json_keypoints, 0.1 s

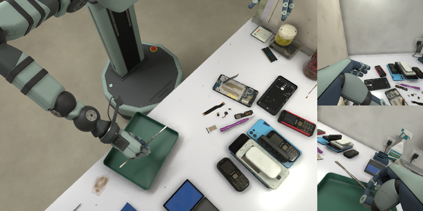R 524 -360 73, 21 41 -89, 98 -12 18, 0, tips 15 30 90, 16 43 92, 5 36 57, -9 35 51. L 532 154 239, 19 -73 -66, -97 -26 1, 81, tips 13 10 103, 18 -89 104, 3 -89 105, -11 -90 102. Camera 725 -434 803, -34 25 -91, 70 71 -7
{"right": {"points": [498.3, -409.1, 179.3, 514.0, -358.6, 71.1, 533.5, -360.9, 74.7], "thumb": [15.0, 29.8, 90.5], "index": [16.0, 42.6, 91.9], "middle": [4.9, 36.4, 57.5], "ring": [-8.8, 34.6, 50.7]}, "left": {"points": [509.7, 241.4, 318.2, 483.8, 140.8, 239.9, 581.0, 166.8, 239.0], "thumb": [12.6, 10.3, 103.3], "index": [17.8, -89.0, 104.3], "middle": [3.4, -89.5, 105.3], "ring": [-10.6, -90.1, 102.1]}}

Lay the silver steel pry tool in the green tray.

{"right": {"points": [507.6, -413.6, 171.4, 514.4, -363.1, 62.3, 534.1, -365.8, 64.1], "thumb": [15.5, 32.6, 89.1], "index": [16.7, 40.1, 90.3], "middle": [4.8, 36.5, 58.4], "ring": [-8.8, 34.1, 51.0]}, "left": {"points": [509.4, 241.7, 318.3, 483.6, 141.0, 240.1, 580.8, 167.0, 239.2]}}
